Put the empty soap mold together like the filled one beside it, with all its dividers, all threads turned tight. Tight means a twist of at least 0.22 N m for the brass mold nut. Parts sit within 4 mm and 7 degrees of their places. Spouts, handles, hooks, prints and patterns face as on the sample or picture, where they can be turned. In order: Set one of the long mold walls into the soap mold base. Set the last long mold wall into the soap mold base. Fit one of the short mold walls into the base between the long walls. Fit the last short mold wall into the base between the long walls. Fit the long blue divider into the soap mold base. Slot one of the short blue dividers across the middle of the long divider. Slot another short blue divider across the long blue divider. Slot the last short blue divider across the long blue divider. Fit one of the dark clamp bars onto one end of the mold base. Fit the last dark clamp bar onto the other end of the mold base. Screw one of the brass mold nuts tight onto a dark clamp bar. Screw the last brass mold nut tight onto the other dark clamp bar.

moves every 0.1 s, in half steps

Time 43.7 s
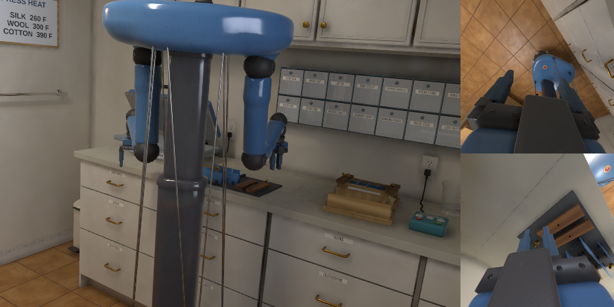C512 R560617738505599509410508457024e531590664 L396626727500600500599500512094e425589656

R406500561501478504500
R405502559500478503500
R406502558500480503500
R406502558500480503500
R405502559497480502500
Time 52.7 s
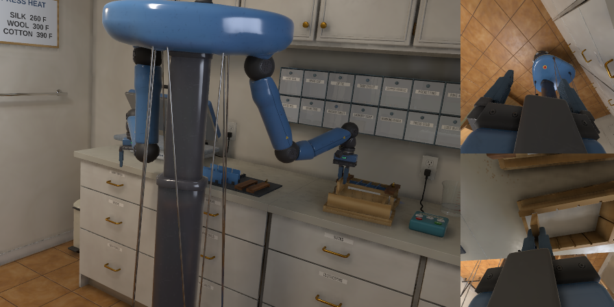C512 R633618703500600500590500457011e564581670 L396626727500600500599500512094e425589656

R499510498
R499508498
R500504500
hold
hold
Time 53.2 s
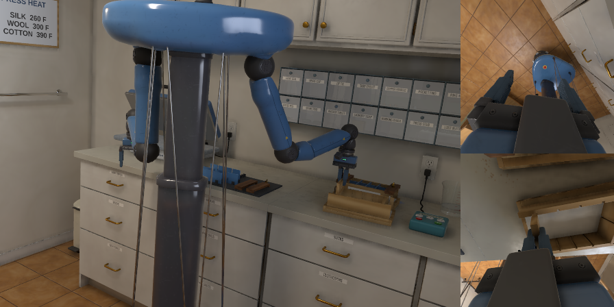C512 R633620702500600500590500457011e563581670 L396626727500600500599500512094e425589656

R500514500
R500530500
R499536498
R499536498
R500532500
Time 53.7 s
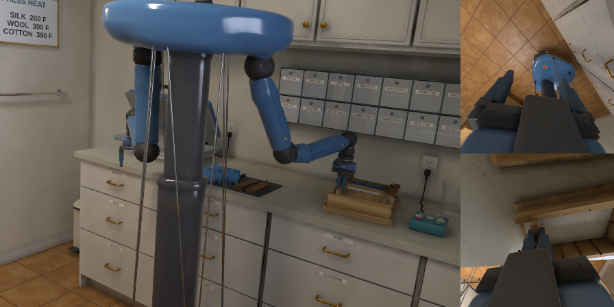C512 R633628702500600500590500457011e562582669 L397626727500600500599500512094e425589656

R500526500
R500518500
R500512500
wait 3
R500500500500500500510
R500500500500500500507
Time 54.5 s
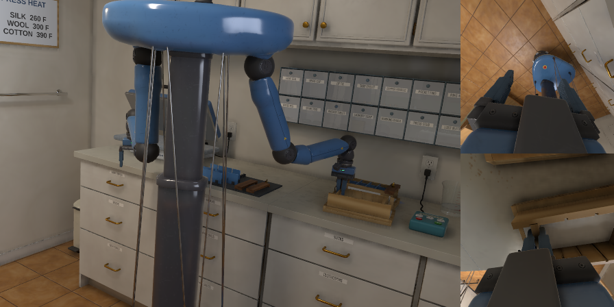C512 R633632702500600500590500457011e561582669 L396626727500600500599500512094e425589656

hold
hold
hold
R500500500
R500494500
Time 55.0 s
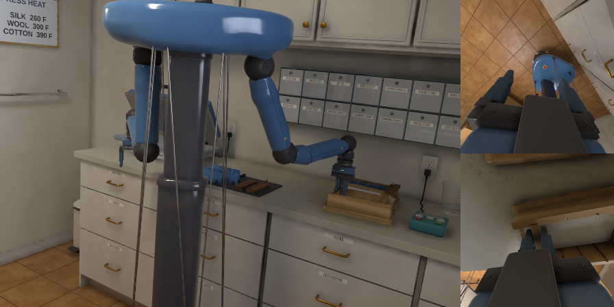C512 R633632702500600500590500457018e561582669 L396626727500600500599500512094e425589656

R500482500
R498468501
R494458502
R481460511500502500500
R461468525500506500500
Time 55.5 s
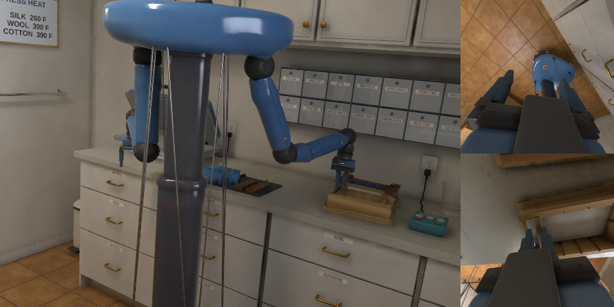C512 R632624703500600500590500456018e561582669 L397626727500600500599500512094e425589656

R439478538500514500500
R423486547502526499500
R413492553503532498500
R412496556503534498500
R412500556504534499500
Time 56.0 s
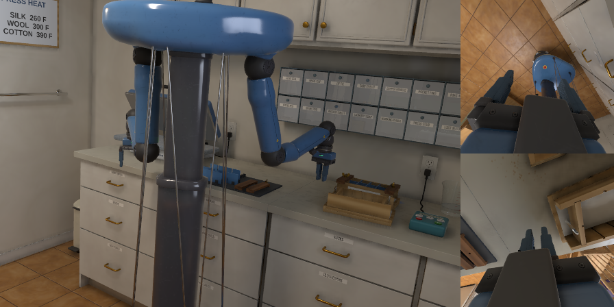C512 R613620715502600501579499439018e549586670 L396626727500600500599500512094e425589656

R413502553504534502500
R413502553504534502500
R412500556503534500500
R412500556502534503500
R411500555502534503500
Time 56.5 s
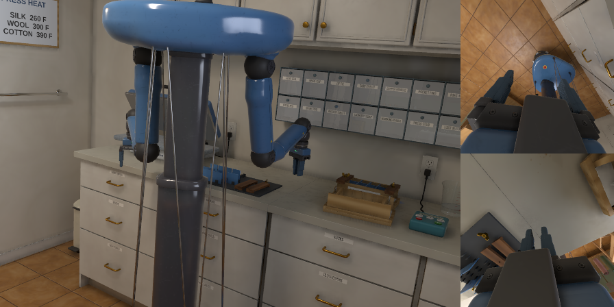C512 R586620732503600503552501415018e540588670 L397626727500600500599500512094e425589656

R411500555502534503500
R411500555502534503500
R412500556502534503500
R412500556501534504500
R412500556501534504500
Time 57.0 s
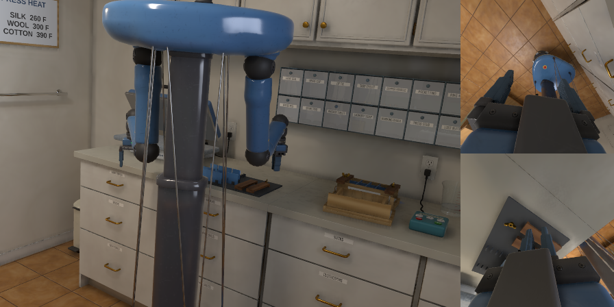C512 R564620746502600503525503403018e535587674 L396626727500600500599500512094e425589656

R411500555500534503500
R411500555498534504500
R411502555498534504500
R414504555498534501500
R413504553498534501500
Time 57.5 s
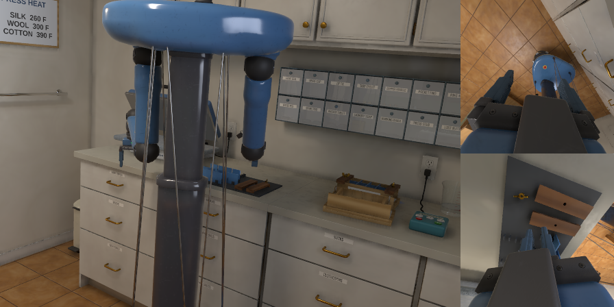C512 R537621762501600501490501401018e530584685 L396626727500600500599500512094e425589656

R413504553500534503500
R411506555500534503500
R415510552500532500500
R419512552500532500500
R429514545501528502500
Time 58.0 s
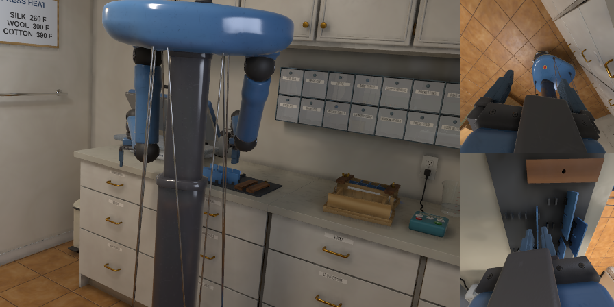C512 R513623777501600499459500409018e522578699 L396626727500600500599500512094e425589656

R444516534501522502500
R463518524501516502500
R480518514503510500500
R491512504
R498504501500502500500
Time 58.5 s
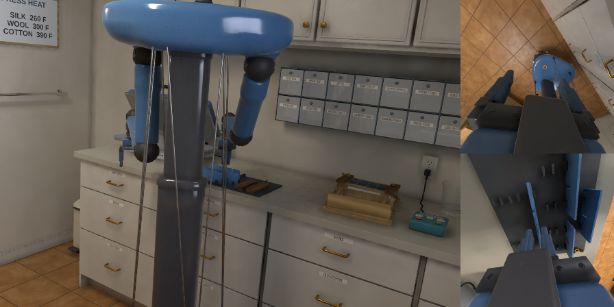C512 R504628783500600500447500415018e518574704 L396626727500600500599500512094e425589656

hold
R500500500
hold
R500506500
R500518500
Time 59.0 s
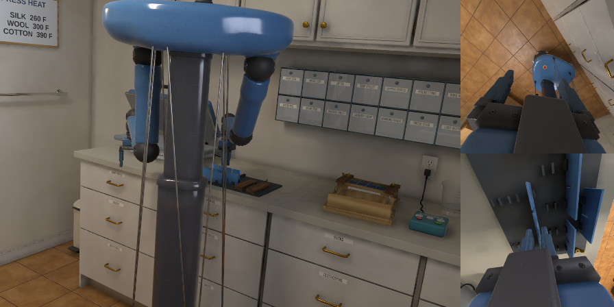C512 R504629783500600500447500415018e517574704 L396626727500600500599500512094e425589656

R500528500
R500532500
R500528500
R500520500
R502512499
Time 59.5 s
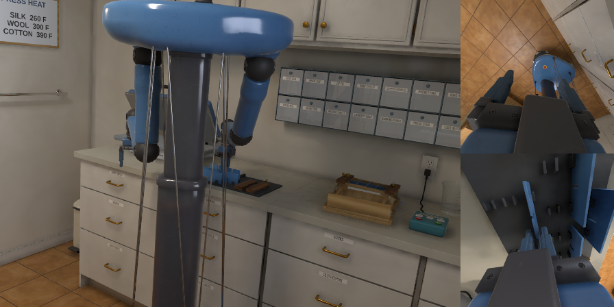C512 R504636783500600500447500415018e517574704 L396626727500600500599500512094e425589656

hold
hold
hold
R500500500500500500482
hold
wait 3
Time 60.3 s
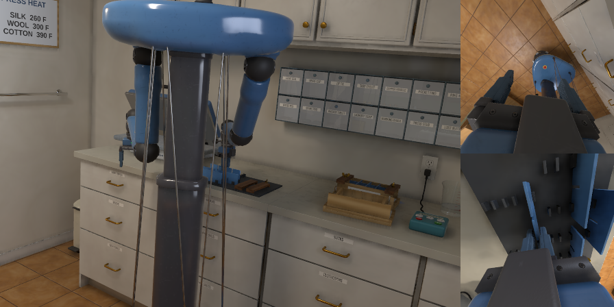C512 R504637783500600500447500415007e518574704 L396626727500600500599500512094e425589656

hold
hold
hold
R500492500
R500480500
R500464500
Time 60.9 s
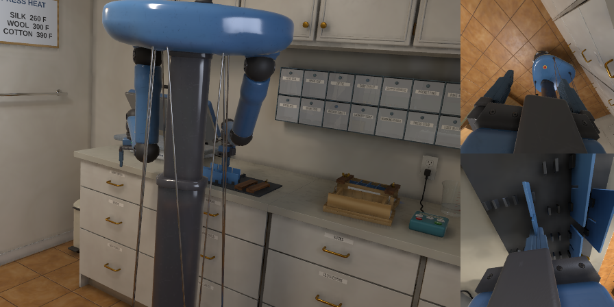C512 R504635783500600500447500415003e518574704 L396626727500600500599500512094e425589656

R499452498
R507438493
R521422485
R542422476506498501500
R561434465517498503500
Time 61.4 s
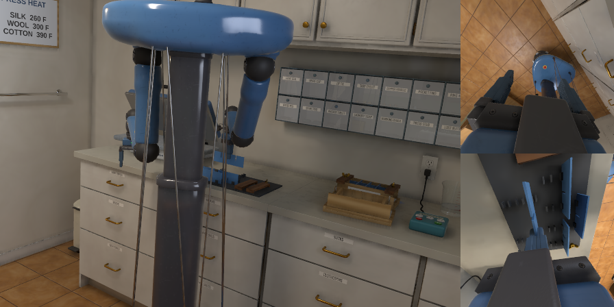C512 R508617780500600502448502415003e520576702 L396626727500600500599500512094e425589656

R576452455520498501500
R585468448516498499500
R592482443510498498500
R594494442507498495500
R594500442505500494500
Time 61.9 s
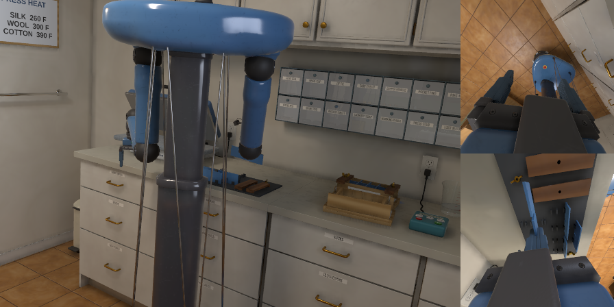C512 R532609766500599516449514415003e528585684 L397626727500600500599500512094e425589656

R595500441503500493500
R594500439500498493500
R594500439500498493500
R595500441500498493500
R595502441500500493500
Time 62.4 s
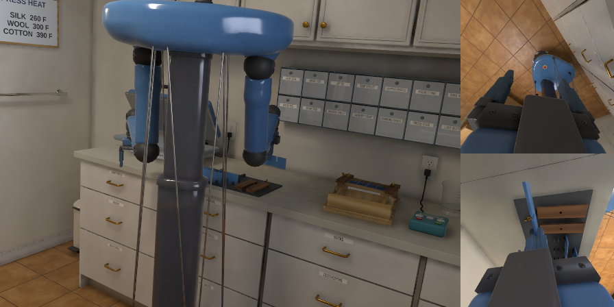C512 R558608749505598518451518415003e533588672 L396626727500600500599500512094e425589656

R593502440498500494500
R593500440497498492500
R594500439495498493500
R597500440495500493500
R597500440495500493500
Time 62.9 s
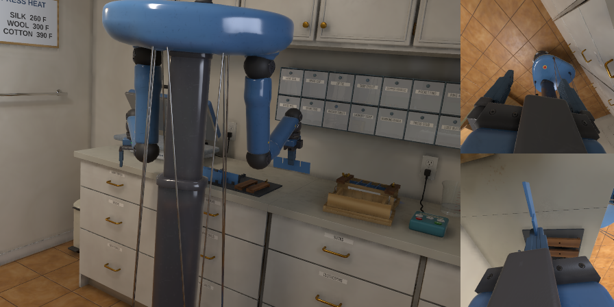C512 R581609734510598516453519414003e536589666 L396626727500600500599500512094e425589656

R594500439495498493500
R594500439494498495500
R594500439494500495500
R595500441494500495500
R597500440493498497500
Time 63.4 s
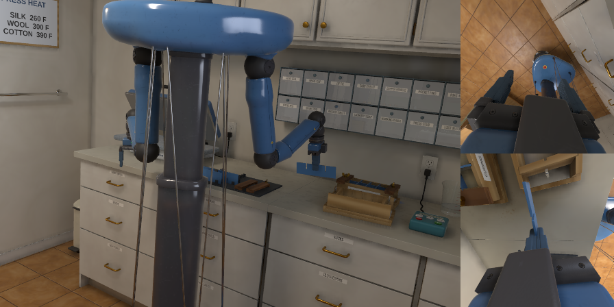C512 R606609718514598512455517412003e544588666 L396626727500600500599500512094e425589656

R596500438493498497500
R593500438493500500500
R593500438494500502500
R593500440494498502500
R588502441491498509500
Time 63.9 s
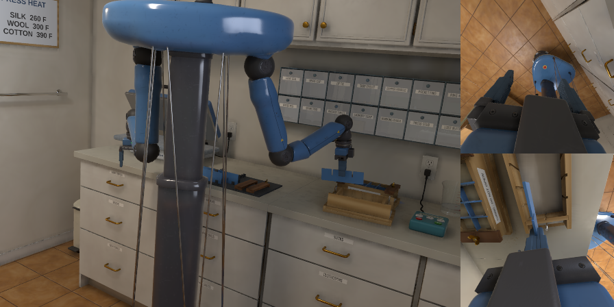C512 R634609699513599506456511411003e560583667 L397626727500600500599500512094e425589656

R581504441489498520500
R569512449491498518500
R556522461495500511500
R536526475498500504500
R515524490
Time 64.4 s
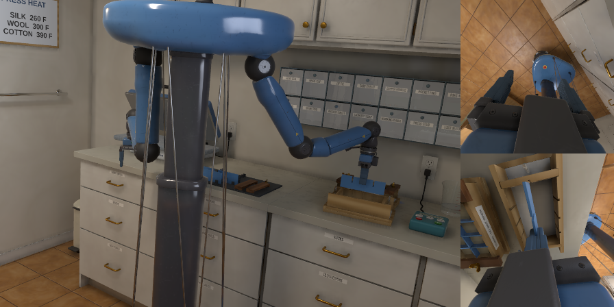C512 R652614687500600500457500410003e577574666 L397626727500600500599500512094e425589656

R502516499
R498506501
hold
hold
hold
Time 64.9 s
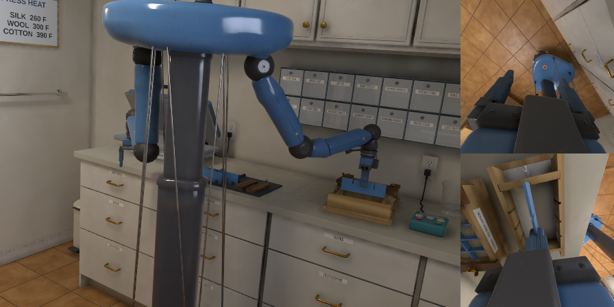C512 R652616686500600500457500410003e576574666 L396626727500600500599500512094e425589656

R498506501
R498510501
R498512501
R498510501
R500510500
